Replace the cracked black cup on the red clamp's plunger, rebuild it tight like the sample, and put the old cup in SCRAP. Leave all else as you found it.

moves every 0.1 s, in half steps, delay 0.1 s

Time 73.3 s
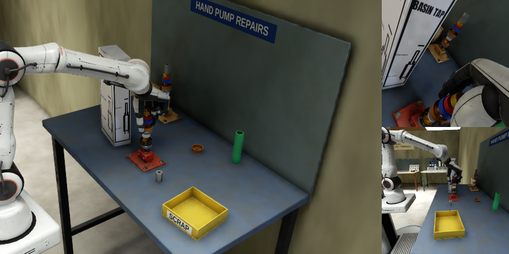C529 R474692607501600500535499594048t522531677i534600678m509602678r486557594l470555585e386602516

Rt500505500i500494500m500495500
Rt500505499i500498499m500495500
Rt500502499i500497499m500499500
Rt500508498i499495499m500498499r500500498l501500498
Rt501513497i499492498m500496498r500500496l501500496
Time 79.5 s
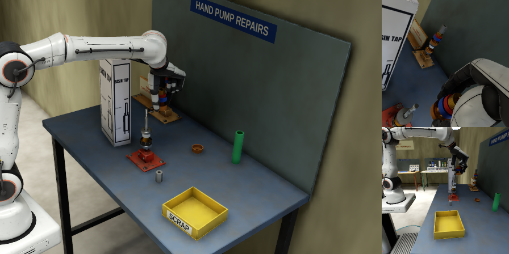C529 R487668604501600500535500594038t521536677i534595678m509597677r486561580l468560572e392603518

R516534494
R513536495
R513536495
R513536495
R515536496
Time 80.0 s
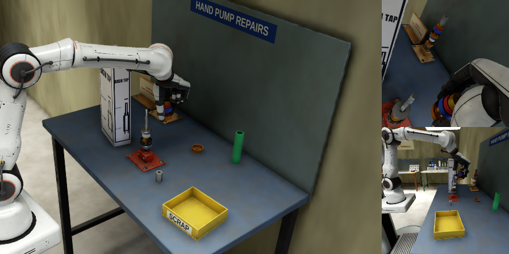C529 R492678603501600500535500594038t521536677i534595678m509597677r486561580l468560572e395604520

R513536495
R513534495
R513536495
R515536496
R515536496
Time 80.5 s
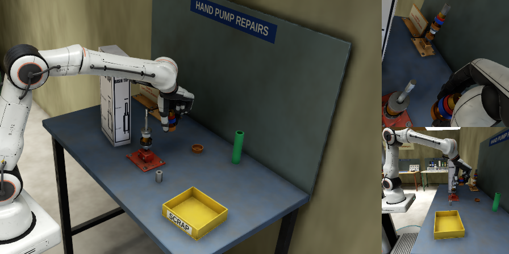C529 R496689603501600500535500594038t521536677i534595678m509597677r486561580l468560572e400605522

R516536494t503515496
R513534495
R513534495
R513536495
R515536496
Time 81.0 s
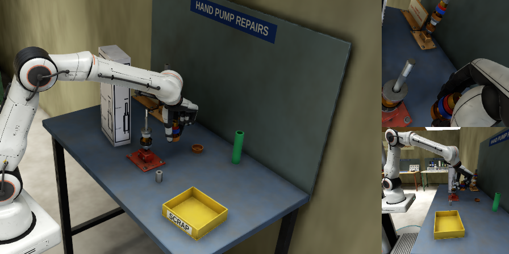C529 R501700602500600500535500594038t522536676i534595679m509596677r486561580l468560572e405608524

R515536496
R515534496
R515536496
R515536496
R512538497
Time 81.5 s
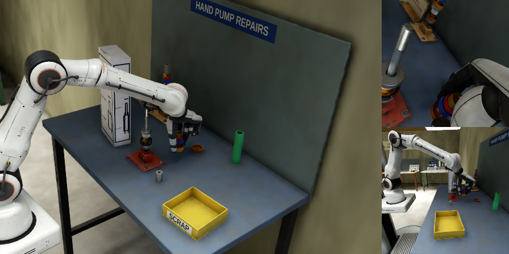C529 R505710601500600500535500594038t522536676i534595679m509596677r486561580l468560572e411611526

R511538496
R508540497
R506540496
R503538499
R501532498
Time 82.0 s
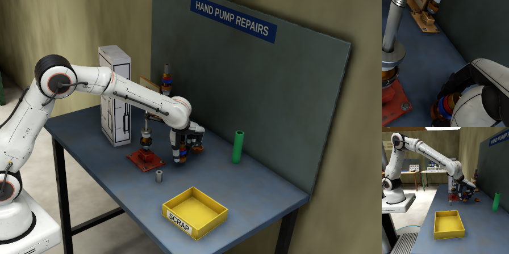C529 R508722601500600500535500594038t522536676i534595679m509596677r486561580l468560572e417614528

R499524497
R499514497
Rt501515497i498490497
hold
hold
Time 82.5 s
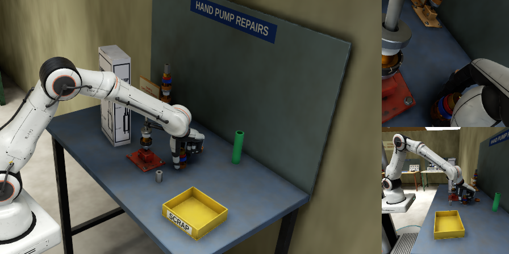C529 R509729600501600500535500594038t522536676i534595678m509596677r486561580l468560572e419616529

hold
hold
R497496501
hold
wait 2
Rt500508499i499495499m500497499
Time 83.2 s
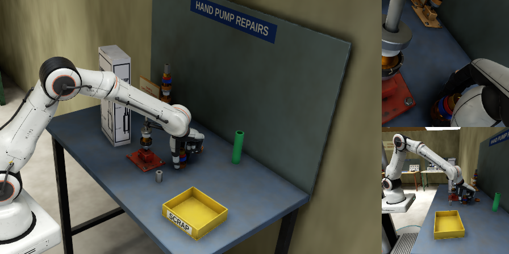C529 R509728601501600500535500594038t522535676i533594678m509596677r486561580l468560572e419616529

Rt500501500i500499500m500499500
Rt500499500i500501500m500501500
Rt500499500i500502500m500502500
R498498499t500499500i500502500m500503500
Rt500498500i500503500m500503500
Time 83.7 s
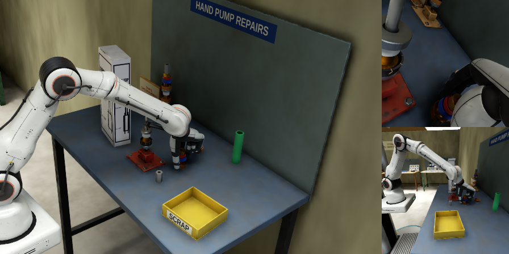C529 R509728601501600500535500594043t521533677i534596678m509598677r486561580l468560572e419616529

Rt500492499i500510499m500508500r500500504l501498504
Rr500499506l500498504
Rt500495500i500507500r500495507l501497508
Rr500497508l501499504
R499484497r500501505l501500502
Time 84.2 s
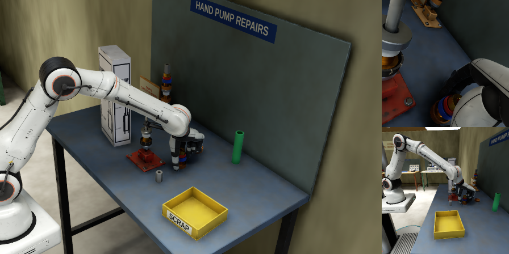C529 R509728601501600500535500594060t521525676i534607678m509606677r486558586l469557578e419616529

R499460497t500501500m500501500r500501505l500500502
R498432499r500500503
R500412500r500499502l500500502
R498404499r500499502l501500502
R496402498l501500502
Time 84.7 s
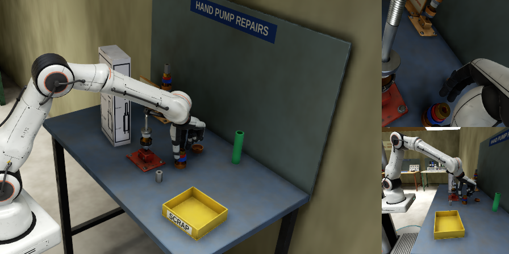C529 R509713601501600500535499594060t521526677i534607678m509607678r486558592l469557581e415613527

R479408502
R450418508l500499502
R431422511
R431422511l501499501
R437424509
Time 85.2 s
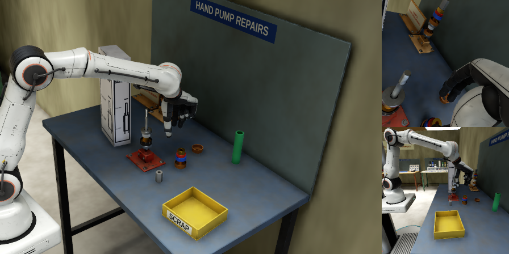C529 R498690602502600500535499594060t521526677i534607678m509607678r486557594l469556584e402606522

R437426509
R437426509
R437424509
R441432508
R446448508
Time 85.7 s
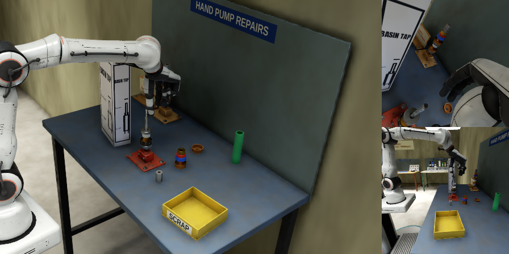C529 R481670605502600501535499594060t521526677i534607678m509607678r486557594l470555584e388602516

R459482508
R479522503
R493558501
R498584499
R499594497
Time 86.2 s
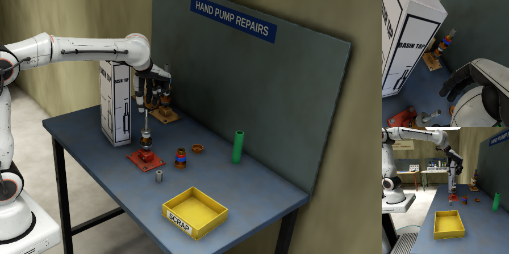C529 R474674607501600500535500594060t521526677i534607678m509607678r486557594l470555584e383601514

R499596497
R499584497
R499568497
R499540497
R499516497
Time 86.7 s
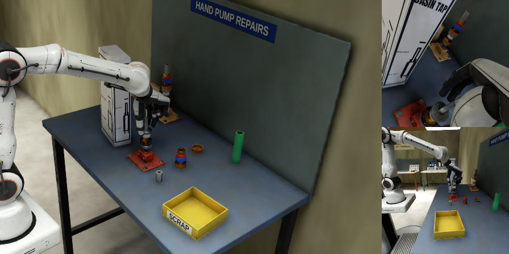C529 R474696607500600500535500594060t521526677i534607678m509607678r486557594l470555584e386602516

hold
hold
Rt500503500i500497500m500498500
Rt500505500i500495500m500496500
Ri500495500
Rt500504500i500495500m500496500
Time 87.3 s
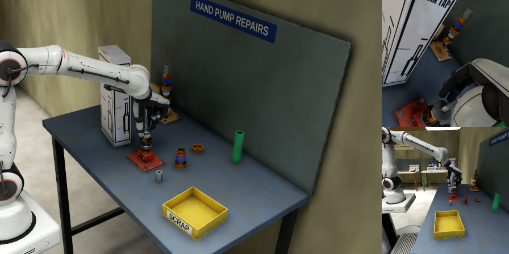C529 R474697607501600500535499594053t521529677i534603678m509604677r486557594l470555584e387602517

Rt500504500i500495500m500496500
Ri500495500m500496500
Rt500504500i500495500m500496500
Rt500504500i500495500m500496500
Rt500504500i500494500m500496500
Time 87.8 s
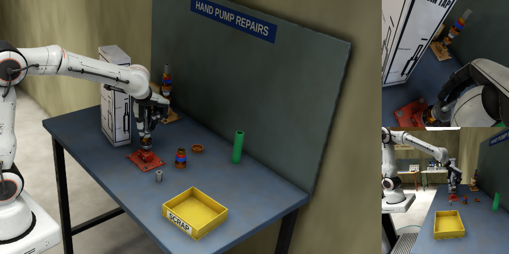C529 R474697607501600500535499594041t521535677i534596678m509598677r486557594l470555584e387602517

Rt500504500i500494500m500496500
Rt500499500i500499500m500496501
Rm500496501
Rt500504499i499496499m500500499r500500499
Rt501510498i499493498m500499498r500501497l500501498
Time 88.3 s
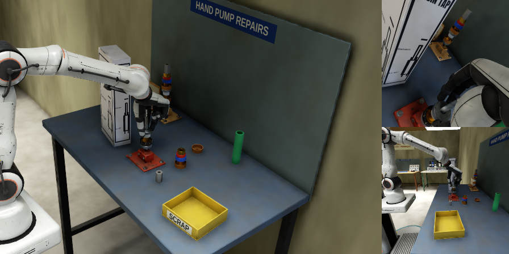C529 R474697607501600500535499594038t521535677i534593679m509594679r486557594l470555584e387602517

Rt501511498m500498498r500500496l501500496
R499494497t501509499m500497499r500500496l501501496
R499488497r500500496l501501496
R499468497500504500500r500500496l501501496
R501446498500508500500t501508498m500496499r500500496
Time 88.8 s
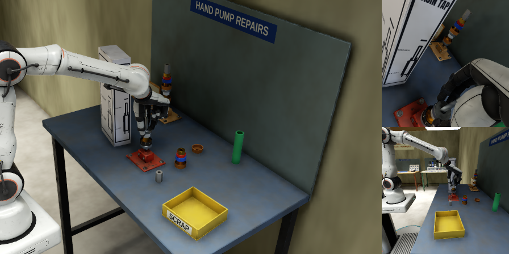C529 R474696607501600500535500594035t521537677i534593678m509595677r486557588l470557579e386602516

R499418497500508500500t501509498i499493499r500501496l500501497
R499402497500508500500t501511498i499492499r499501496l500500497
R501396498500510500500i499492498r499501496l500501497
R502402496500510500500m500495499r499501496l500501497
R509424480500508500500
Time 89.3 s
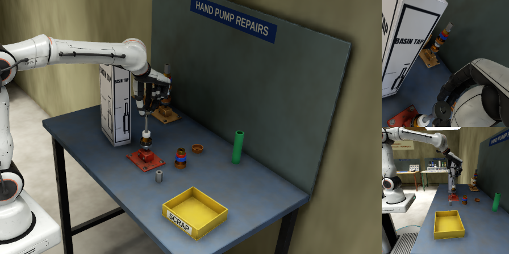C529 R474673607501600501543499590035t521537677i534592679m509595678r486558582l470558574e381601513

R516454461499508502500
R526498442499510502500t502512497r500502499l500501499
R532534433498510499500
R528566438498508499500
R522584451500508500500m500496498r499502499
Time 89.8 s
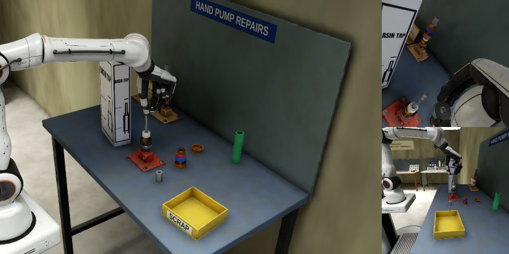C529 R480670594501600500551499586034t521537677i534592678m509594678r486560580l469560572e378601510

R521592454500510500500
R521590454498510499500
R520588456498510499500
R520588456498510499500
R518590455498508499500
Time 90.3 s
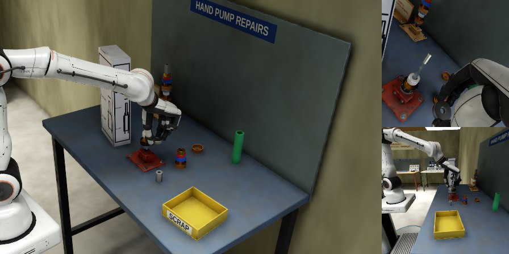C529 R486694582500600500558500581034t521537677i534592678m509594677r485561579l469560572e380601511

R517588457501508498500
R515572463501510498500
R511552472498510499500
R505526485
hold
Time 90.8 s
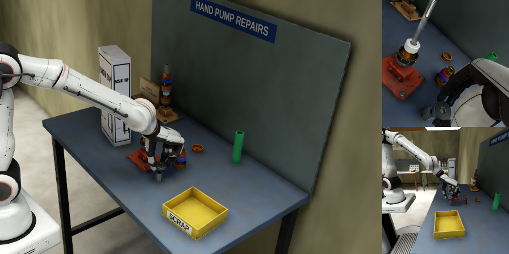C529 R490714572500600500565500576034t521537677i534592678m509594677r485561579l469560572e387601512

Rm500497499
R500498500
R499500502
R494504508
R492508514
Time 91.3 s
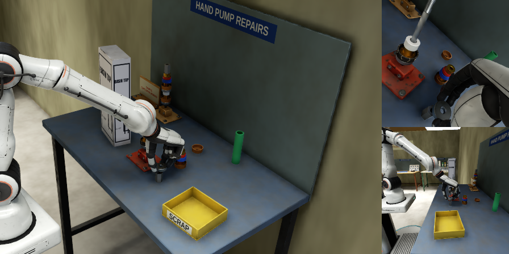C529 R491714573500600499565500576034t521537677i534592678m509594677r485561579l469560572e387602512

R492516512501500498500
R495520506
R497520501
R500514500
R500508500
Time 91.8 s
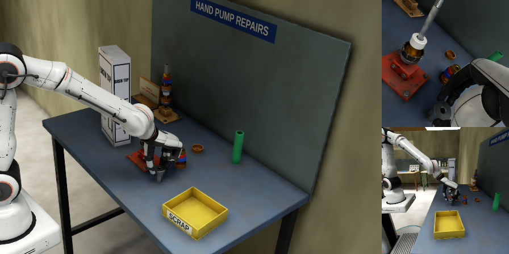C529 R489719575501600500565500576034t521537677i534592678m509594677r485561579l469560572e389602514

hold
hold
hold
Rt501506499i499496499m500499500
Rt500501500i500499500m500499500
Rt500499500i500501500m500501500
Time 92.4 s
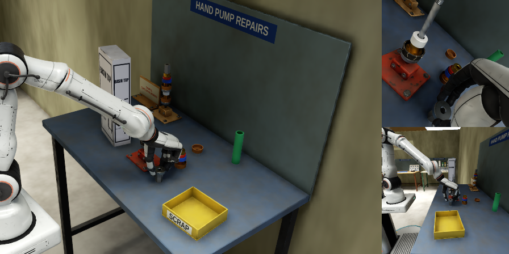C529 R489720575501600500565499576035t521537677i534592678m509595678r485561579l469560572e389602514

Rt500498500i500502500m500502500
Rt500498500i500502500m500503500
Rt500498500i500503500m500503500
Rt500493500i500510500m500508500r500498505l501498504
Rt500495500m500506500l500498504
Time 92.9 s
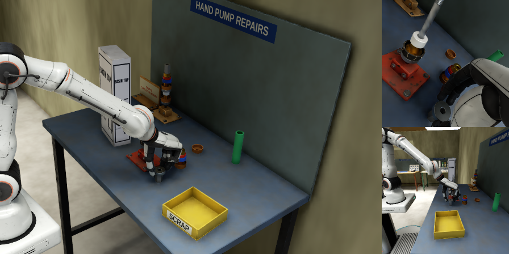C529 R489720575501600500565499576042t521534677i534596679m509598678r485561579l469560572e389602514

Rr500497510l501497508
Rl500499505
Rr500500505l500500504
Rr500500503l501500502
R499484497500498500500r500500503l501500502
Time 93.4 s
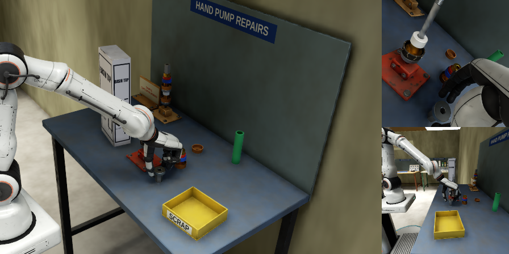C529 R489720575501600500565499576053t521529677i534604679m509604678r485558590l468557581e389602514

R498458499500496500500l501500502
R498430505500492500500r500500502l501500502
R493414515500492500500
R487406523499492502500l501499501
R484404530499492502500l500499501
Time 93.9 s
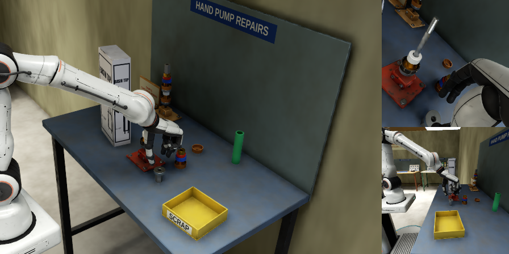C529 R488704577501600500561499579053t521529677i534604679m509604678r486558593l470556583e384601512

R482404536500490500500
R482406536500490500500
R481406537502492501500
R480410539501492503500
R476418548501492503500
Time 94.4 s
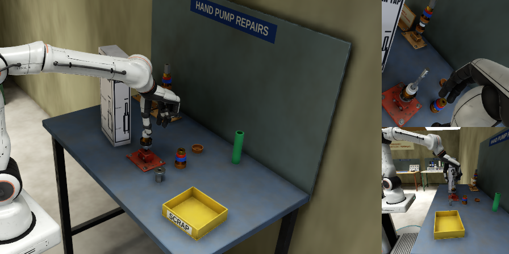C529 R484679587501600500554499584053t521529677i534604679m509604678r486558593l469556584e378601510

R471426559500492500500
R467446568500492500500
R464466574502490501500
R471500559502490501500
R485540528502492501500
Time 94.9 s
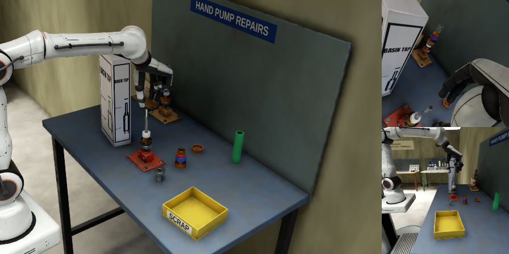C529 R475664605501600500547500588053t521529677i534604679m509604678r486558593l469556584e380601512

R495572506502492501500
R499592497502492501500
R501600498502492501500
R501602498502492501500
R499588497502492501500
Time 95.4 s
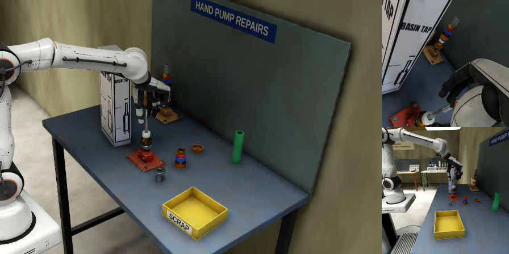C529 R474686607500600500540500592053t521529677i534604679m509604678r486558593l469556584e383601514

R500570496501492498500
R500544496501494498500
R499518497
R499502497
hold
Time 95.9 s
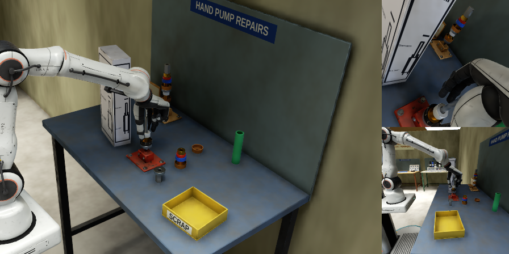C529 R474700607501600500535500594053t521529677i534604679m509604678r486558593l469556584e388602517

hold
Rt500506500i500493500m500495500
hold
Rt500506500i500493500m500495500
Rt500505500i500493500m500495500
Rt500505500i500493500m500495500
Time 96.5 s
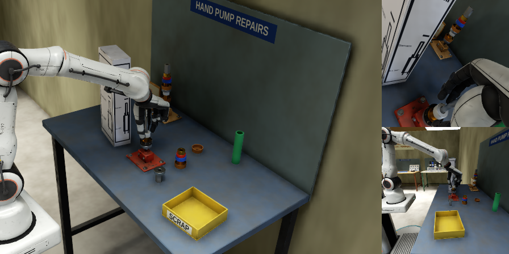C529 R474700607501600500535500594041t521535677i534597679m509598678r486558593l469556584e387602517

Rt500505500i500493500m500495500
Rt500505500i499493499m500495500
Rt500505500i500493500m500495500
Rt500505500i500493500m500495500
Rt500501500i500499500m500495500
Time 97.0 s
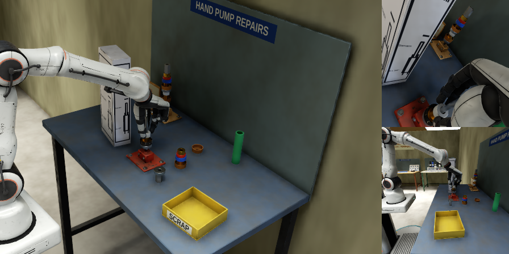C529 R474700607501600500535500594025t521542677i534586679m509590678r486558593l469556584e387602517

Ri499501499m500495500
Rm500495500
Rt501507498i499494499m500499499l501500500
Rt501513497i499491498m500497498r500500497l501500497
Rt501514496m500496497r500500496l501501496
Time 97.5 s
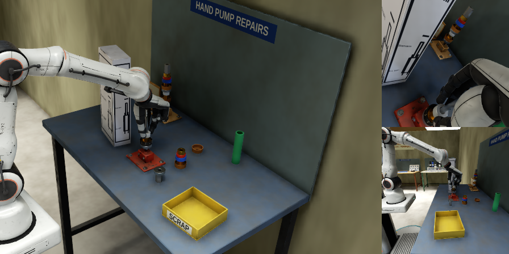C529 R474700607501600500535500594022t521542677i534585678m509587678r486558593l469556584e387602517

Rt501513497r500500496l501501496
R499496497r500500496l501501496
R499494497t502512497r500500496l501501497
R499480497500498500500r500501496l501501497
R501458498500494500500r500501496l500501497
